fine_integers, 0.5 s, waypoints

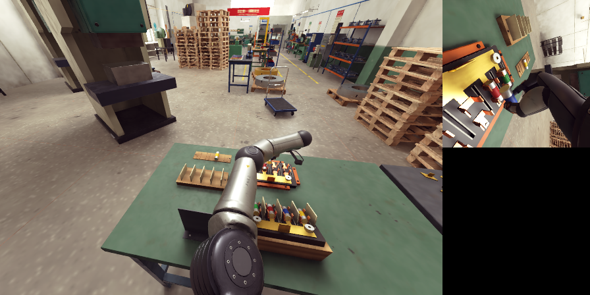R -81 -691 941, 0 -35 -94, 100 -1 0, 9, tips 12 23 104, 13 52 106, 6 38 53, -9 35 47. Base. Head -80 38. Camera 64 -89 1457, 14 -78 -62, -98 -17 0
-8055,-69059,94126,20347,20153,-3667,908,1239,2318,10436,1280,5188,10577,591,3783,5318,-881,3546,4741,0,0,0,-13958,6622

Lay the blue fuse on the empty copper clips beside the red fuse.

-12306,-68419,92069,20404,20027,-3751,0,1348,3736,10004,1561,3517,9968,589,3789,5317,-878,3535,4793,-47,3,-1,-13957,6622
